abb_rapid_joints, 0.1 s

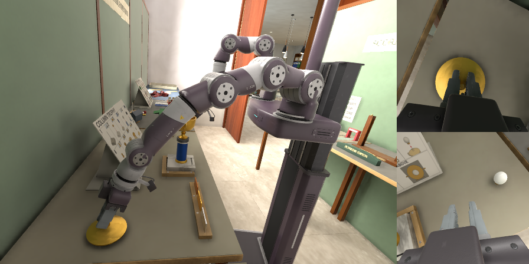R joints 7 18 63 98 -1 -40 0, 459 -233 157, 65 -7 -75, -11 -99 0, 24. L joints 24 80 18 40 1 17 -1, 621 436 44, 39 17 -91, 40 -92 0, 15. Torso joints 830. Base. Camera 389 858 484, -1 -94 -33, -99 -3 11
T_ROB_R: MoveAbsJ [6.7,18.0,62.5,98.0,-0.6,-39.8,0.1], vmax, fine, tool0;
T_ROB_R: g_MoveTo 24.3;
T_ROB_L: MoveAbsJ [23.9,80.2,17.7,39.8,1.2,17.3,-1.3], vmax, fine, tool0;
T_ROB_L: g_MoveTo 14.8;
Set_torso [829.6];
Set_base [0.0,0.0,0.0];

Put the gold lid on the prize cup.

T_ROB_R: MoveAbsJ [6.7,18.0,62.6,98.1,-0.7,-39.8,0.1], vmax, fine, tool0;
T_ROB_L: MoveAbsJ [23.6,73.9,20.2,44.3,1.5,16.5,-1.3], vmax, fine, tool0;
T_ROB_L: g_MoveTo 0.0;
